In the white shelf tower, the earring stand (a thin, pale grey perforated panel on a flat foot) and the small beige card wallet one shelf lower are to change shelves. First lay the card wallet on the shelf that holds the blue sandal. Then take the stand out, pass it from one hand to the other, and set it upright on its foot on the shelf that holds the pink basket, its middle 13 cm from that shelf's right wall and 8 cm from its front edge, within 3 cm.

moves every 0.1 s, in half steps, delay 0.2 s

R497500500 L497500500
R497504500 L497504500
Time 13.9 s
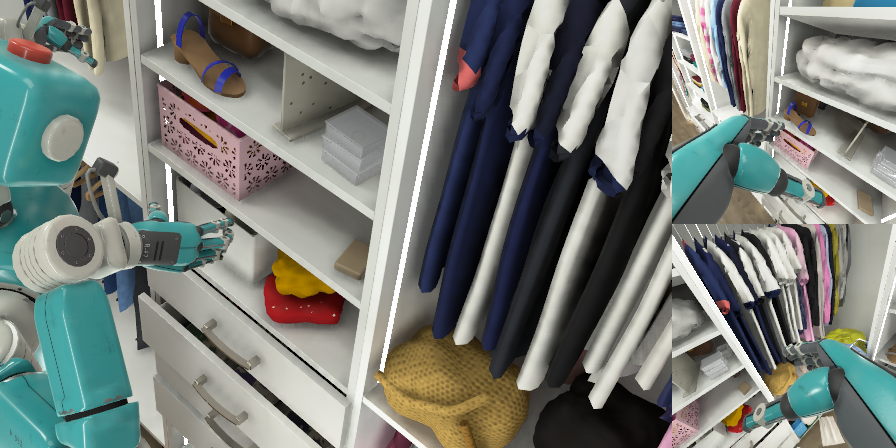C543 R468650414513541590598510481063t510492581i514569582m503570583r492570580l481569568e455671350 L425653495582551524531495405064t510508581i514431582m503430583r492430580l481431568e370665495

R497514500e502516503 L497514500e490516485
R497528500e505532504 L497528500e484532477
R497540500e504542502 L497542500e485544479
R497550500e500550497 L497552500e487550485
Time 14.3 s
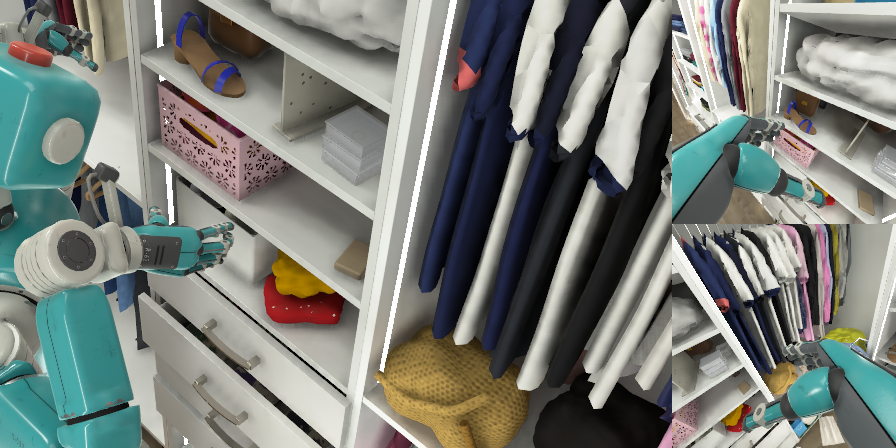C543 R468652414513541590598510481063t510492581i514569582m503570583r492570580l481569568e456672350 L425655495582551524531495405064t510508581i514431582m503430583r492430580l481431568e370667494

R497548500e502548499 L497548500e492548489
R497544500e503546500 L497544500e497544495
R497538500e501540502 L497538500e499540498
R498538501e501540502 L497536500e502538499
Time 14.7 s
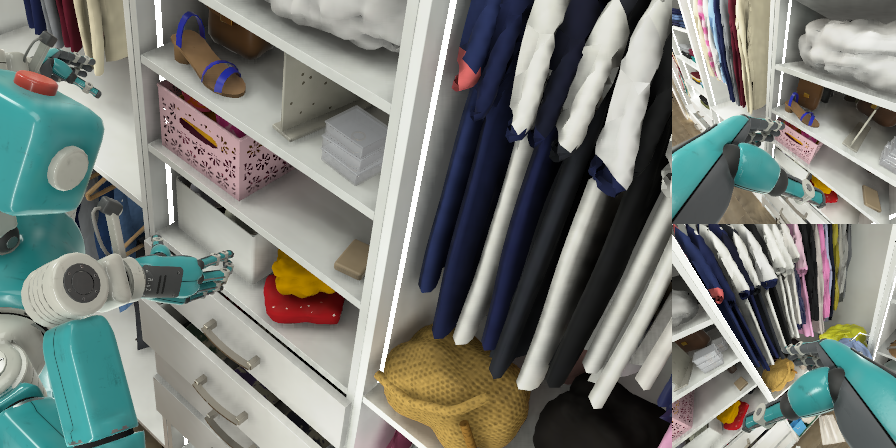C543 R468662414513541590598510481063t510492581i514569582m503570583r492570580l481569568e456682350 L425665495582551524531495405064t510508581i514431582m503430583r492430580l481431568e367677490

R497540500e502542503 L498540501e502542499
R497544500e503546500 L498546501e500546500
R497542500e503544500 L497542500e500544500
R497540500e503542500 L497540500e500542500
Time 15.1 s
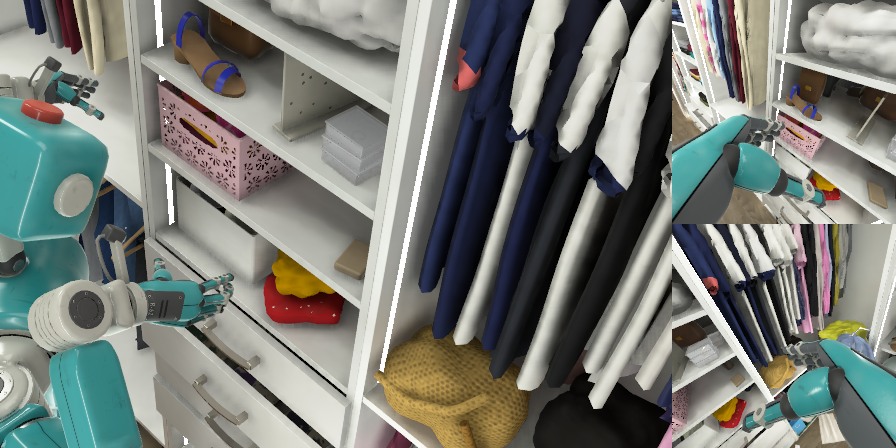C543 R468671414513541590598510481063t510492581i514569582m503570583r492570580l481569568e457691351 L426674495582551524531495405064t510508581i514431582m503430583r492430580l481431568e367686490

R497536500e502538503 L497536500e502540499
R497528500e505532507 L497528500e503534498
hold
hold
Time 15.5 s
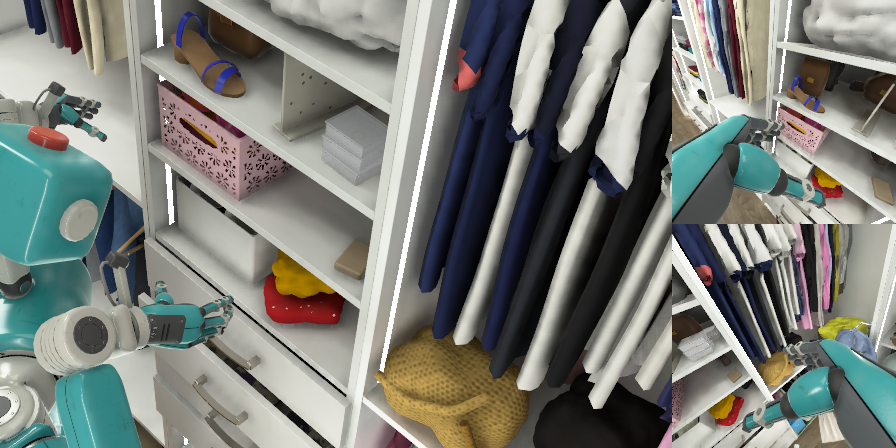C543 R468680414513541590598510481063t510492581i514569582m503570583r492570580l481569568e457700351 L425683495582551524531495405064t510508581i514431582m503430583r492430580l481431568e367695490

hold
hold
hold
E498496
E490483
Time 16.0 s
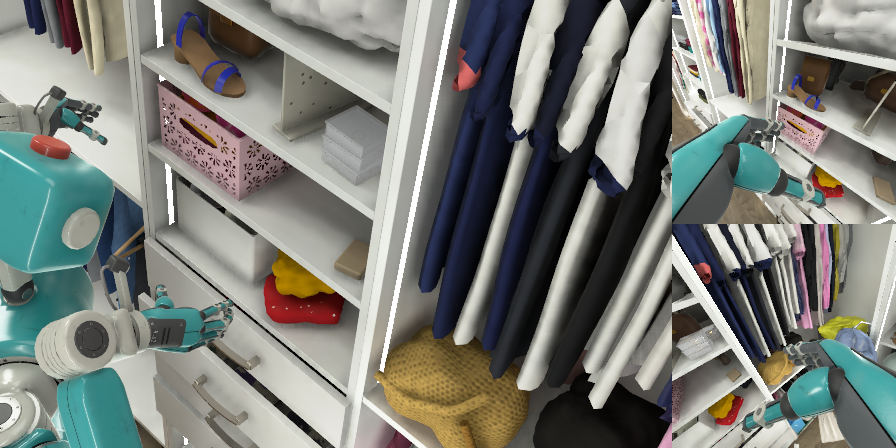C543 R468680414513541590598510481063t510492581i514569582m503570583r492570580l481569568e458702352 L426684495582551524531495405064t510508581i514431582m503430583r492430580l481431568e367697489

E482470
E482470
hold
hold
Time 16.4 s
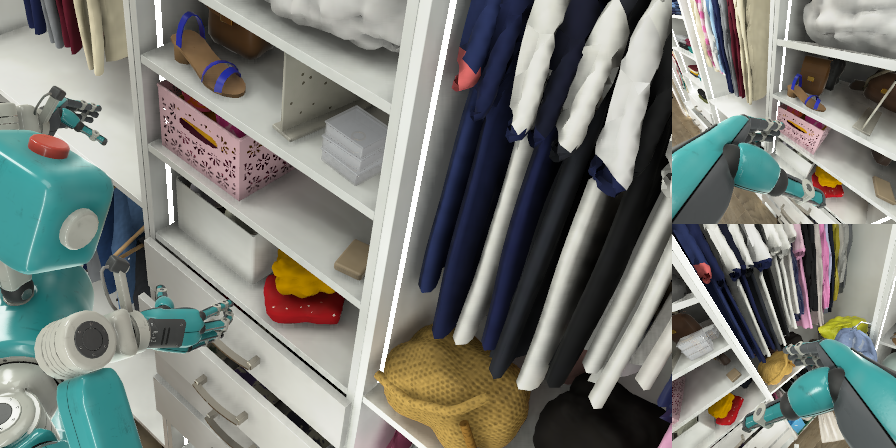C543 R468681414513541590598510481063t510492581i514569582m503570583r492570580l481569568e457702352 L426684495582551524531495405064t510508581i514431582m503430583r492430580l481431568e367697489

hold
hold
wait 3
L503500503503504503500
L509502505505508506500e513500523
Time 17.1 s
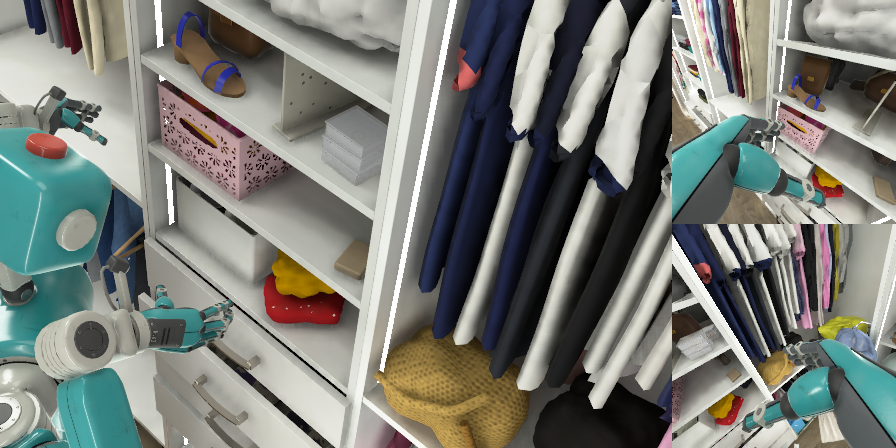C543 R468681414513541590598510481063t510492581i514569582m503570583r492570580l481569568e457702352 L426684495582551524531495405064t510508581i514431582m503430583r492430580l481431568e367697489

L520504509509516511500
L531504513513522513500
R497500503 L537504514515524516500
L540506514517526517500
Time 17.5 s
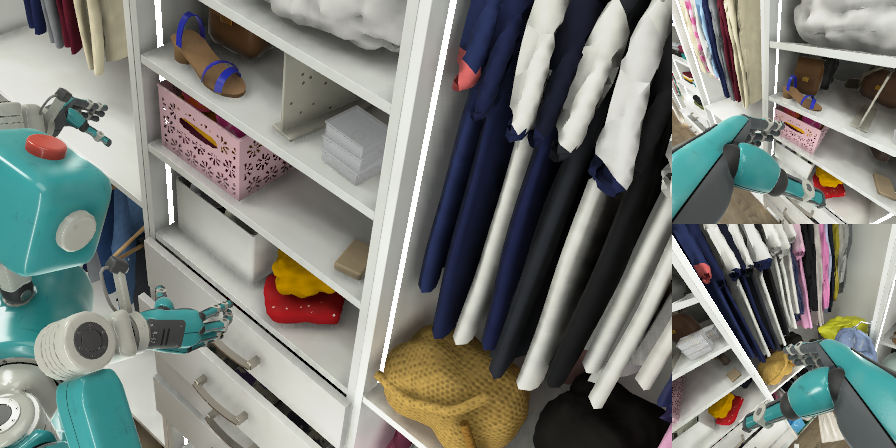C543 R468681414513541590598510481063t510492581i514569582m503570583r492570580l481569568e458702352 L428684496581554521525500403064t510508581i514431582m503430583r492430580l481431568e370697493

L540508514517528517500
L540508511517526517500
L539510510518526519500
L539512510520528518500
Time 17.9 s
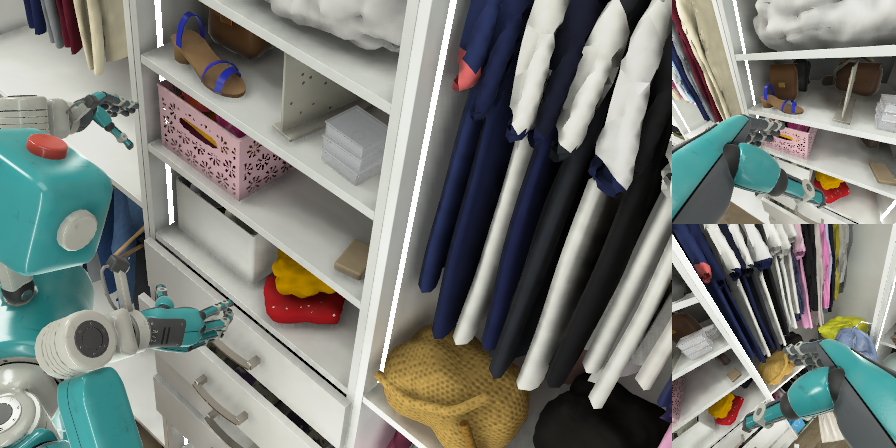C543 R468681414513541590598510481063t510492581i514569582m503570583r492570580l481569568e458702352 L437686499577562513505514401064t510508581i514431582m503430583r492430580l481431568e376697501

L540514508518528516500
L542516507518526516500
L542518507518526516500
L539520507518526516500
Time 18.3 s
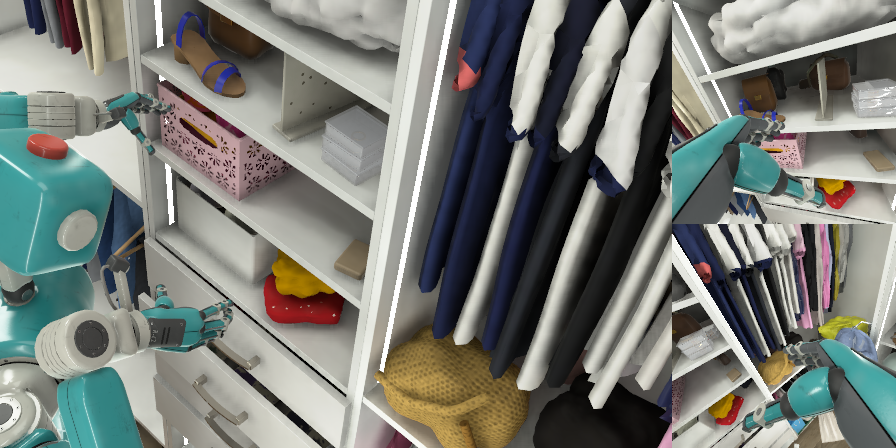C543 R468681414513541590598510481063t510492581i514569582m503570583r492570580l481569568e458702352 L446689501570571507483526405064t510508581i514431582m503430583r492430580l481431568e382698507

L539522504518526516500
L541522503520526518500
L541524503521526516500
L541526503520526515500
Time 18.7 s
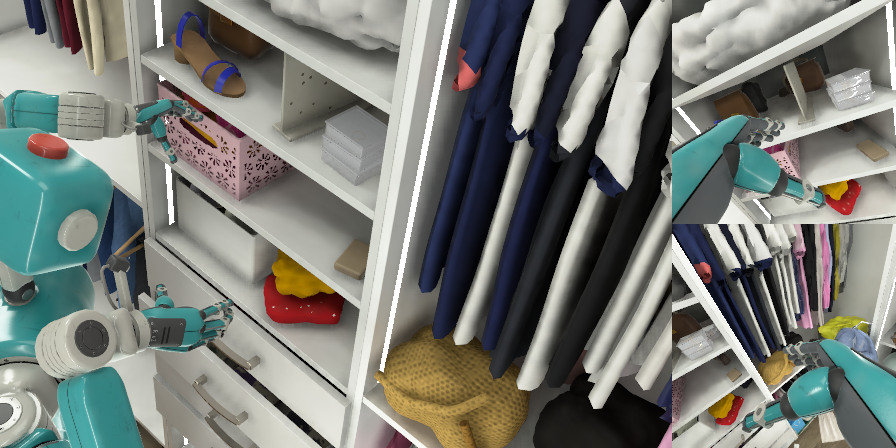C543 R468681414513541590598510481063t510492581i514569582m503570583r492570580l481569568e458702352 L455693503562578505461535415064t510508581i514431582m503430583r492430580l481431568e389700511

L540528501520526515500
L538530500520528515500
L540532498520528515500
L539534497521526514500
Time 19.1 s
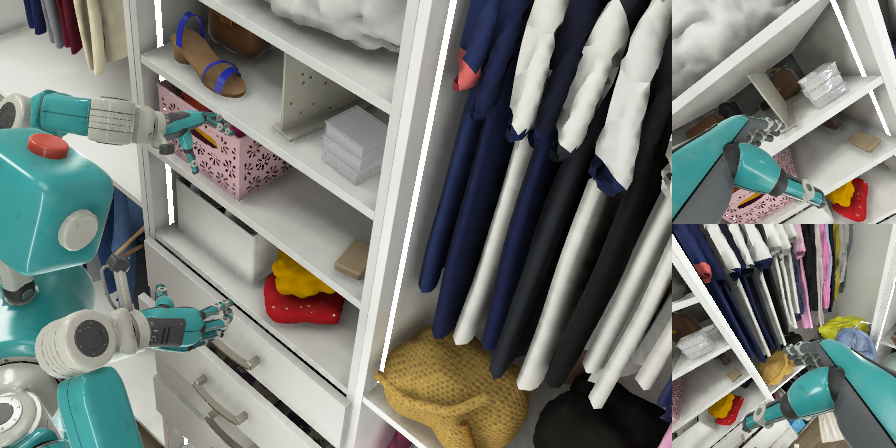C543 R468681414513541590598510481063t510492581i514569582m503570583r492570580l481569568e458702352 L465699504553585506441541430064t510508581i514431582m503430583r492430580l481431568e395701514

L537536495521526514500
L537538495521526514500
L536540494521526514500
L535540492521526514500
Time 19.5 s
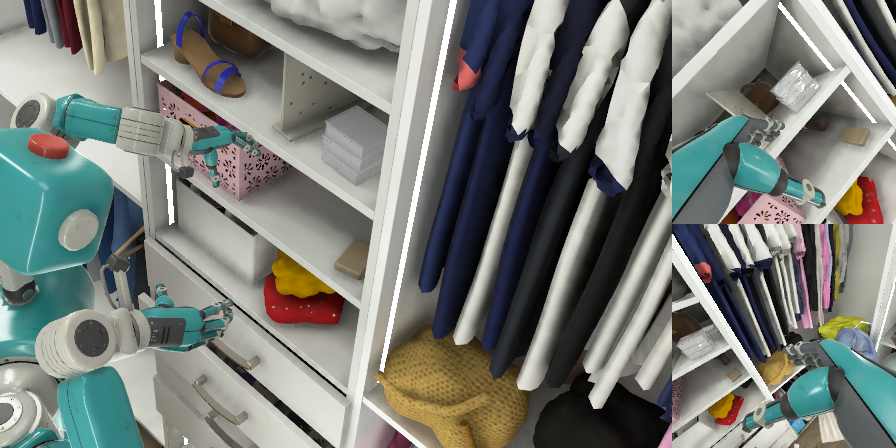C543 R468681414513541590598510481063t510492581i514569582m503570583r492570580l481569568e458702352 L474707504544589510425543451064t510508581i514431582m503430583r492430580l481431568e401703517

L535540492521526514500
L535544492523526512500
L534546491523526512500
L532546489523526512500
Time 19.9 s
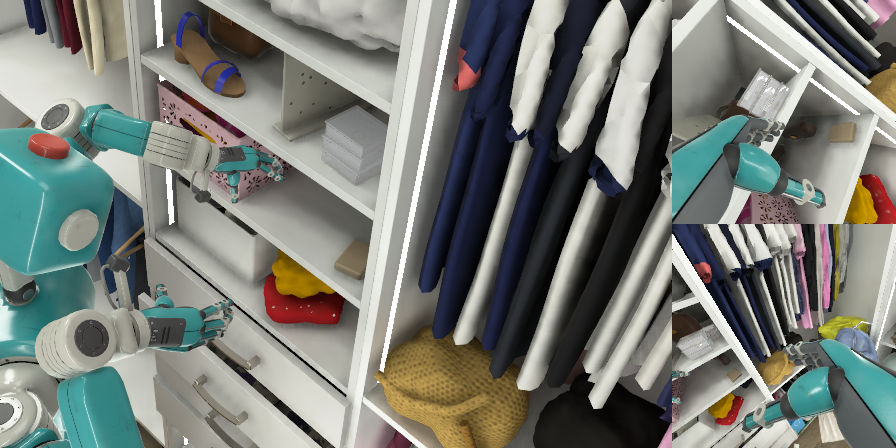C543 R468681414513541590598510481063t510492581i514569582m503570583r492570580l481569568e458702352 L482716503537591516413541473064t510508581i514431582m503430583r492430580l481431568e409707519

L532546489523526512500
L532548489523526512500
L531548488522526511500
L533548486523526509500
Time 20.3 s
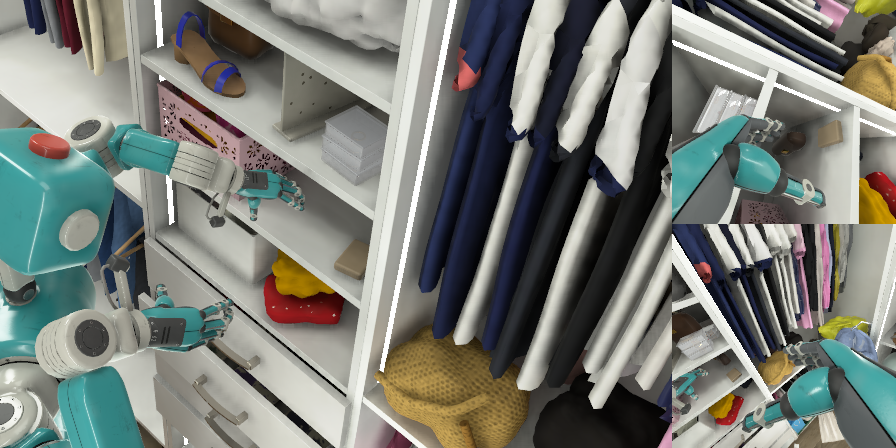C543 R468681414513541590598510481063t510492581i514569582m503570583r492570580l481569568e457702352 L490726501533591525406534498064t510508581i514431582m503430583r492430580l481431568e417716519

L531550488524526511500
L531552488524526511500
L531552488523526509500
L532550489522526511500
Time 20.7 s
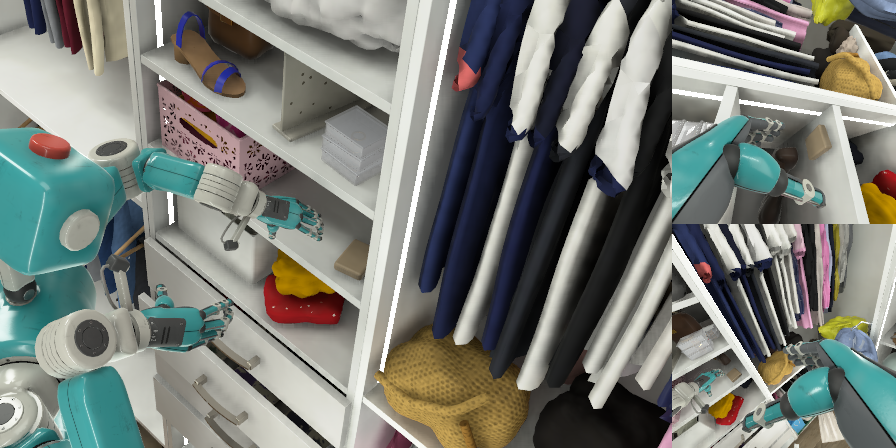C543 R468681414513541590598510481063t510492581i514569582m503570583r492570580l481569568e457702352 L497737499531589535405525521064t510508581i514431582m503430583r492430580l481431568e425724517

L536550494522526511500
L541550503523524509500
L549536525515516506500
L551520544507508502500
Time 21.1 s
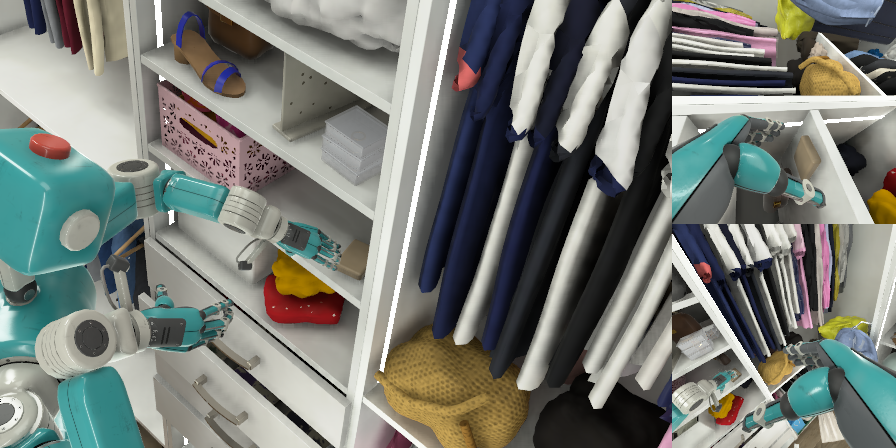C543 R468681414513541590598510481063t510492581i514569582m503570583r492570580l481569568e457702352 L505748498531584543410512542064t510508581i514431582m503430583r492430580l481431568e432730514

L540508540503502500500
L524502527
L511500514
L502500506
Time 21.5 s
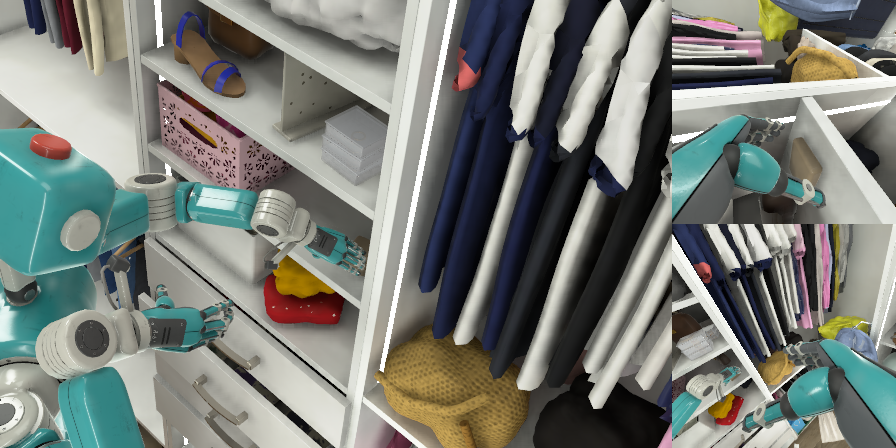C543 R468681414513541590598510481063t510492581i514569582m503570583r492570580l481569568e457702352 L516754505532582547413505550064t510508581i514431582m503430583r492430580l481431568e438733510

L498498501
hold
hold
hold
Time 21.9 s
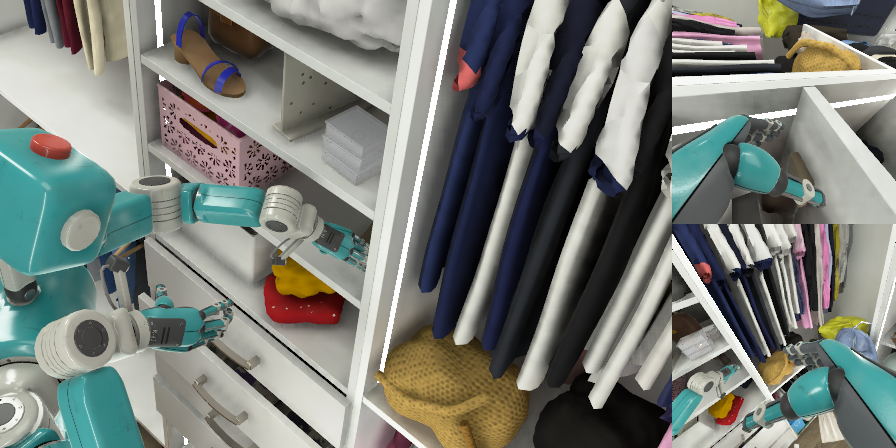C543 R468681414513541590598510481063t510492581i514569582m503570583r492570580l481569568e457702352 L518754507532582547413505550064t510508581i514431582m503430583r492430580l481431568e440732509

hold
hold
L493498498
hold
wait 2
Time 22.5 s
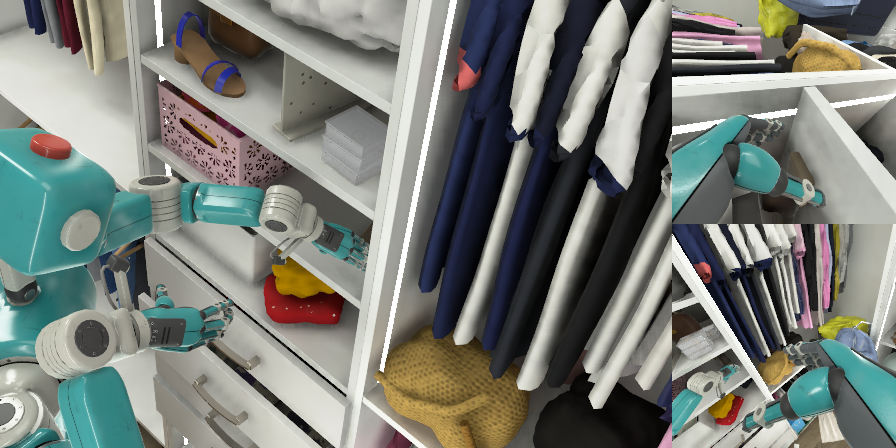C543 R468681414513541590598510481063t510492581i514569582m503570583r492570580l481569568e457702352 L518754507532582548413505550064t510508581i514431582m503430583r492430580l481431568e439732509

L508502506504500499500
L520506518509500495500
L531508529513498494500
L536512535515498493500
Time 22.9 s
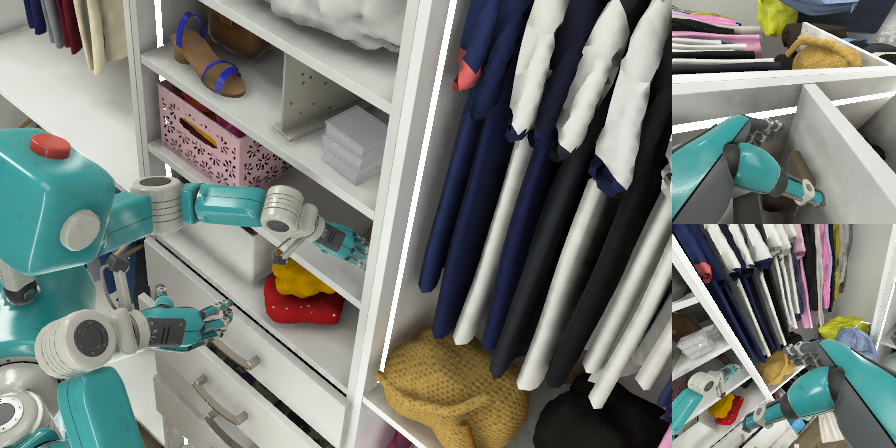C543 R468681414513541590598510481063t510492581i514569582m503570583r492570580l481569568e457702352 L519755509533581549413505550064t510508581i514431582m503430583r492430580l481431568e440733509

L535512536512500496500
L529512536506500498500
L521512535
L514512530502500499500
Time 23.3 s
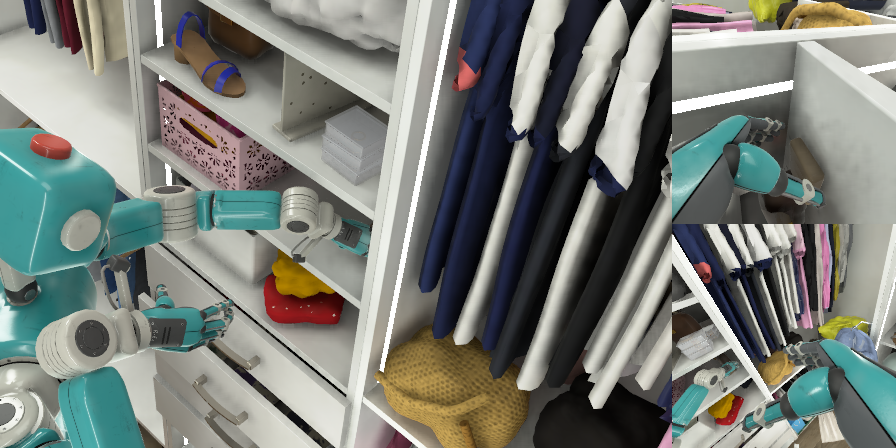C543 R468681414513541590598510481063t510492581i514569582m503570583r492570580l481569568e457702352 L527757516535575556413503550064t510508581i514431582m503430583r492430580l481431568e446733505

L511510522
L506508513
L499504506
hold
